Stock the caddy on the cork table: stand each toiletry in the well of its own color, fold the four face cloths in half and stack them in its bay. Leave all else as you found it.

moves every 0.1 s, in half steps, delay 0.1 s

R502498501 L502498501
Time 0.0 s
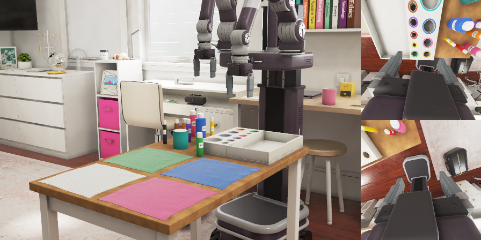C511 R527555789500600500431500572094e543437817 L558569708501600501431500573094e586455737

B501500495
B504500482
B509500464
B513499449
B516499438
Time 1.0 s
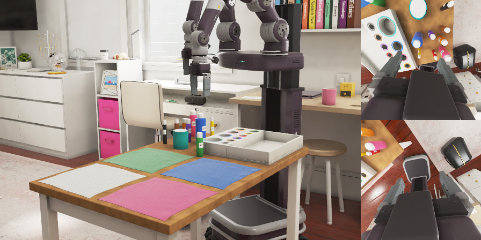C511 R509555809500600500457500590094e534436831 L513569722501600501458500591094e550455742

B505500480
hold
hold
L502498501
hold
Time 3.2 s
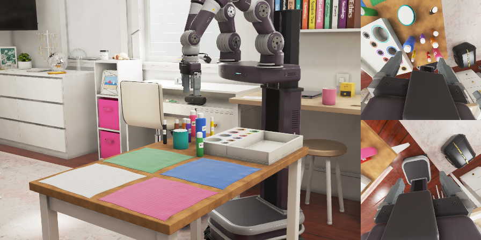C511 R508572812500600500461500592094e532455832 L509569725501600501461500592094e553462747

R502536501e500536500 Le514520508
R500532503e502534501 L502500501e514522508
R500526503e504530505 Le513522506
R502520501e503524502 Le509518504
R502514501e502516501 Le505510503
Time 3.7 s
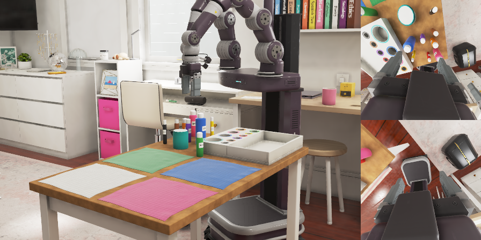C511 R508580812500600500461500592094e533462832 L509569725501600501461500592094e556466748

R502508501
hold
hold
hold
hold
L496502499500498500460
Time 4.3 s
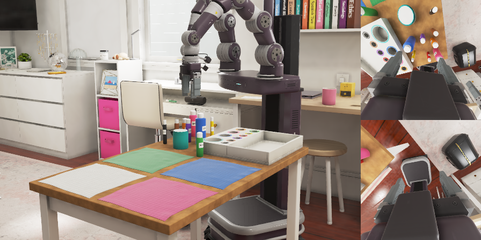C511 R508582812500600500461500592094e533464832 L509569725501600501461500592094e557468749

L487504498500498500460
L473508496500496500460
L460512494499492502470
L444516489499488502500
L430520487499486502500
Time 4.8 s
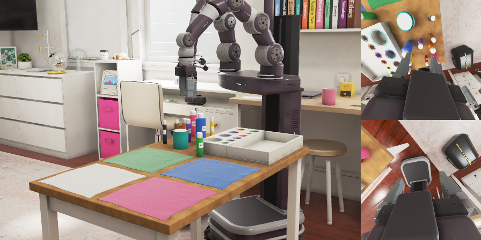C511 R508582812499600500461500592094e533464832 L500571723501600500456500590034e551473747

L423526484499484502500
L423530484499482502500
L433542487499486502500
L450554491
L472556495
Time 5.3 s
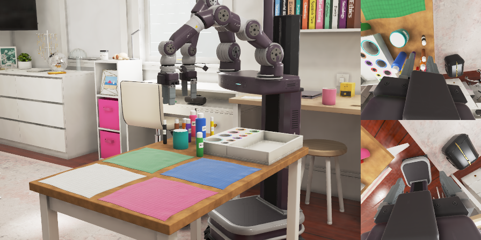C511 R508582812499600500461500592094e533464832 L482582719501600500445501584034e537489743

L487550498
L497536500
L502522501
L502508501
hold
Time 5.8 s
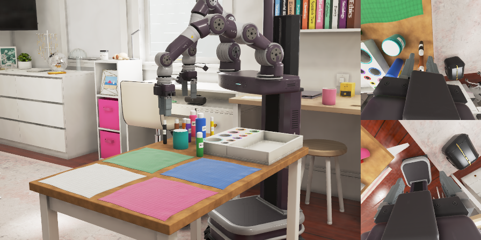C511 R508582812500600500461500592094e533464832 L481590719501600500445500584034e534495742

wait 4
L502496501
hold
hold
hold
L502502501
L502508501
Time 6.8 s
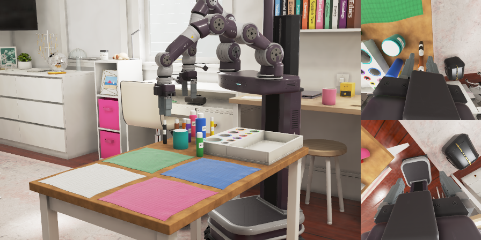C511 R508582812500600500461500592094e533464832 L481590719500600500445500584034e534495742

L502518501
L502526501
L502534501
L500538500
L500538500500498503500
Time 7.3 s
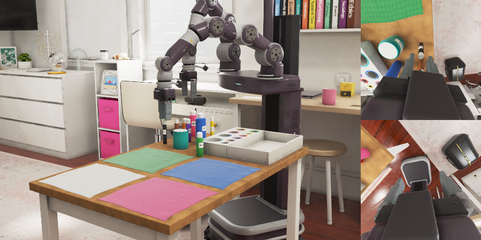C511 R508582812500600500461500592094e533464832 L481596719501600500445500584034e533499741

L500532500
L502522501
L500512503
hold
L502500501
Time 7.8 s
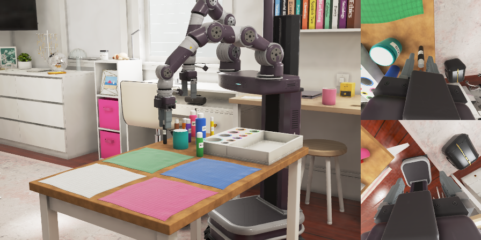C511 R508582812500600500461500592094e533464832 L480604719500600500445500583034e532504741

L502498501500500500497
hold
L502498501500500500497
hold
L502498501500500500497
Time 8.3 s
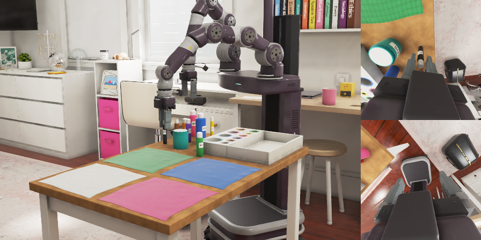C511 R508582812500600500461500592094e533464832 L480604719500600500445500583028e532504741

hold
L502498501500500500497
hold
L502498501500500500497
hold
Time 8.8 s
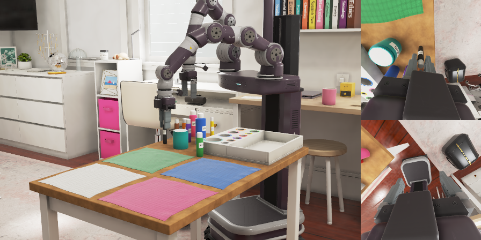C511 R508582812500600500461500592094e533464832 L480604719500600500445500583022e532504741

L502498501500500500497
hold
L502498501500500500497
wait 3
L502490501
L502482501
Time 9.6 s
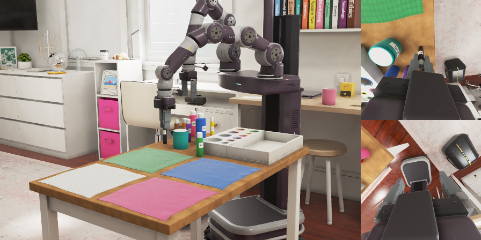C511 R508582812500600500461500592094e533464832 L480603719500600500445500583016e532503741

L502468501
L502452501
L502434501
L503424500
L510418493
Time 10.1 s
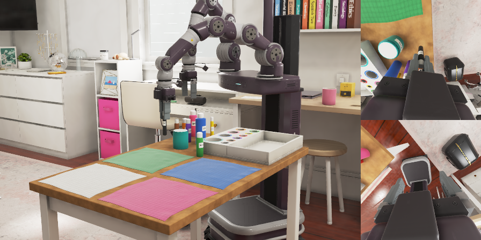C511 R508582812500600500461500592094e533464832 L480590719499600500445500583016e535495742

L524424483
L543444467
L559470451
L567488444
L569496444498500499500
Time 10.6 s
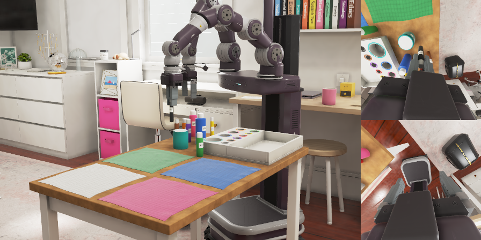C511 R508582812500600500461500592094e533464832 L492578709499600501445499583016e544484738

L569498444
L571498442
R502498501 L571500442
L571498442
L571498445
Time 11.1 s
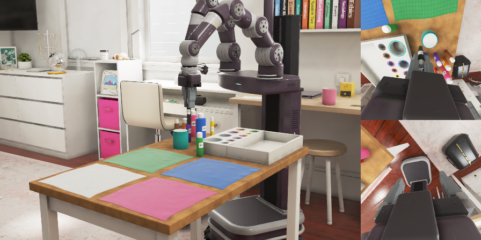C511 R508582812500600500461500592094e533464832 L509578694499600500445499583016e553480731

L569498444498502499500
L571498445
L569498444
L571498442
L569500444
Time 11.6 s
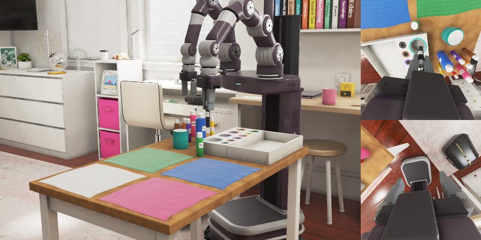C511 R508582812500600500461500592094e533464832 L527578679499600500445500584016e563479723

L563512449
L553526457
L534538473
L515542489
L506534499
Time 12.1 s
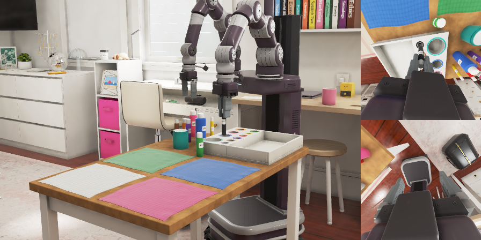C511 R508582812500600500461500592094e533464832 L539586669500600500445499584016e567484715

L503520502
hold
L500500503
hold
hold
hold
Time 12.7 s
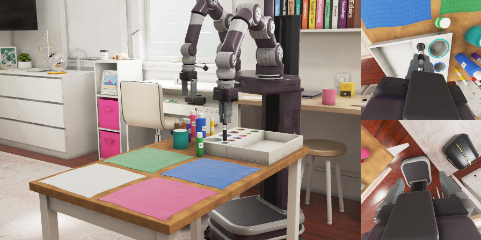C511 R508582812500600500461500592094e533464832 L539589669500600500445500584016e566486715

hold
hold
L500496503
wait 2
L500498503
hold
L500500503
L500502503
L502504501
L503508502
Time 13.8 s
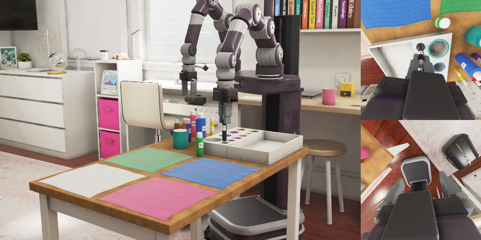C511 R508582812500600500461500592094e533464832 L539590670500600500445500584016e566486714

L503510502
L500510503
L500510503
L500512503
L502516501
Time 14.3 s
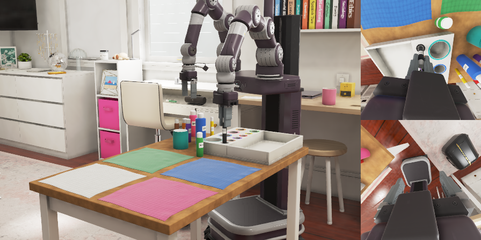C511 R508582812500600500461500592094e533464832 L539593670500600500445500584016e566488713

L502522501
L502526501
L500526503
L500520503
L500512503
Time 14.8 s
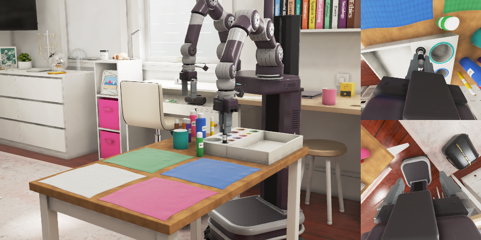C511 R508582812500600500461500592094e533464832 L539600669500600500445500584016e565493712

L500506503
hold
hold
hold
L502496501500500500511
hold
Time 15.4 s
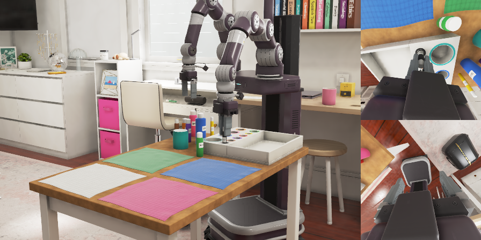C511 R508582812500600500461500592094e533464832 L539601670500600500445500584018e564493711

hold
L500498503
hold
hold
hold
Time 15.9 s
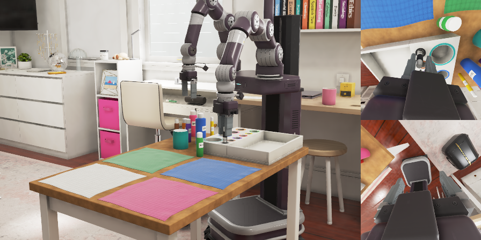C511 R508582812500600500461500592094e533464832 L539601670500600500445500584027e564493711

L500490503
L502482501
L502468501
L500454503500500500506
L500438503
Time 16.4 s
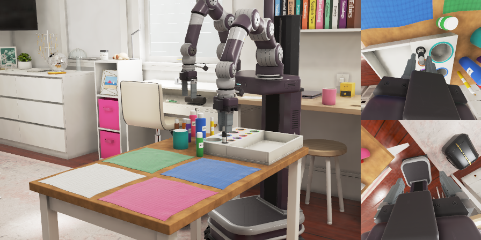C511 R508582812500600500461500592094e533464832 L539597669500600500445500584028e565491712

L501426506
L499426522
L495436541
L492460563
L489482581
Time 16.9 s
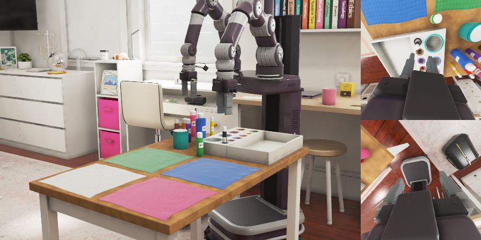C511 R508582812500600500461500592094e533464832 L538579677500600500445500584033e568477722

L488496590
L488498590
L488500590
L488500590
L490500591
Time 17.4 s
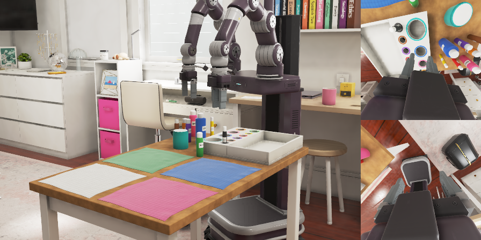C511 R508582812500600500461500592094e533464832 L535579697500600499445501584033e567471732

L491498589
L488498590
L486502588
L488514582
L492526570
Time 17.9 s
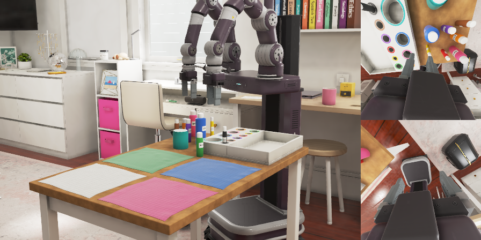C511 R508582812500600500461500592094e533464832 L532579720500600499445501584033e566467744

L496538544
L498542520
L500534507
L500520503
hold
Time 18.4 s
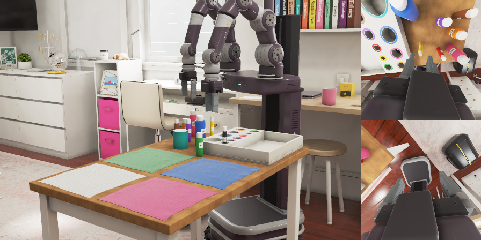C511 R508582812500600500461500592094e533464832 L531589727500600500445500584033e560471746

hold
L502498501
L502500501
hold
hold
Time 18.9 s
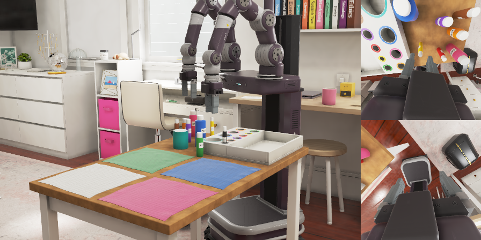C511 R508582812500600500461500592094e533464832 L531589727500600500445500584033e560471745

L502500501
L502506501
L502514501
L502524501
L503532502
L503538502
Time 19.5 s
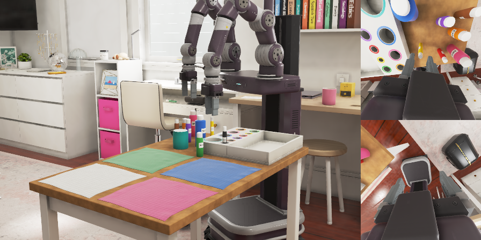C511 R508582812500600500461500592094e533464832 L531592727500600500445500584033e558473744

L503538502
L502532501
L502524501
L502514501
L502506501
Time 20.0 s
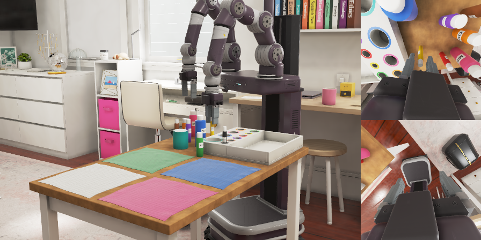C511 R508582812500600500461500592094e533464832 L531602728500600500445500584033e554479742

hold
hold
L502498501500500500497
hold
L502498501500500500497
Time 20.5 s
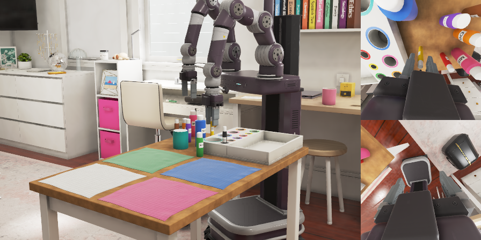C511 R508582812500600500461500592094e533464832 L531603728500600500445500584030e553480741

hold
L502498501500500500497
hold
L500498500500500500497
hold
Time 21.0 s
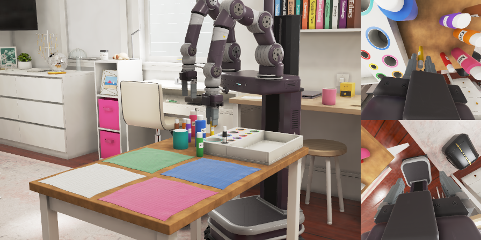C511 R508582812500600500461500592094e533464832 L531603728500600500445500584021e553480741

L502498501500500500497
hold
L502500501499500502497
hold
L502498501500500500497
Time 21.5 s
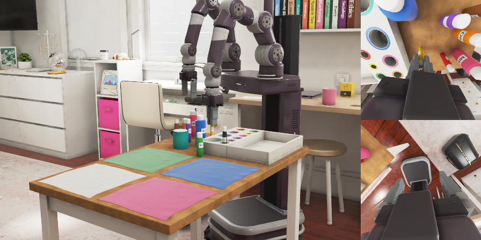C511 R508582812500600500461500592094e533464832 L531603728500600500445500584015e553480741

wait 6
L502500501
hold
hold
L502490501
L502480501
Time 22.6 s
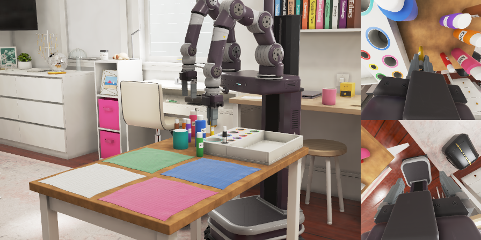C511 R508582812500600500461500592094e533464832 L531602728500600500445500584014e554480741

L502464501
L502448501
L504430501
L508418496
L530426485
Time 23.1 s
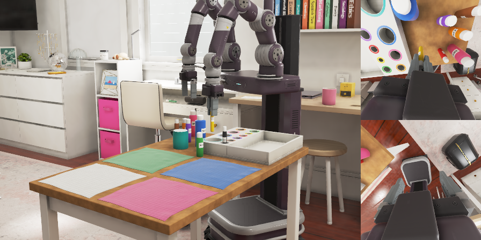C511 R508582812500600500461500592094e533464832 L532588727500600500445500584014e562470746

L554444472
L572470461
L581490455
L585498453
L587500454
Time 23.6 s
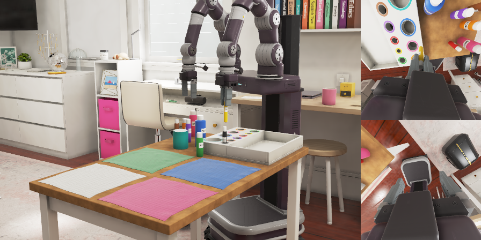C511 R508582812500600500461500592094e533464832 L549580717499600500445499584014e575464744

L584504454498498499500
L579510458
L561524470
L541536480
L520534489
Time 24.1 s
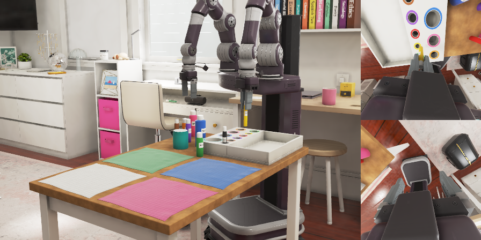C511 R508582812500600500461500592094e533464832 L566585708499600500445499583014e582466736

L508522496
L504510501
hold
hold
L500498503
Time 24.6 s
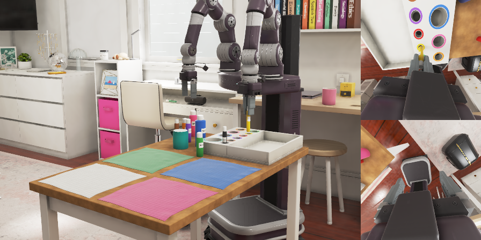C511 R508582812500600500461500592094e533464832 L567588707500600500445500583014e581468734

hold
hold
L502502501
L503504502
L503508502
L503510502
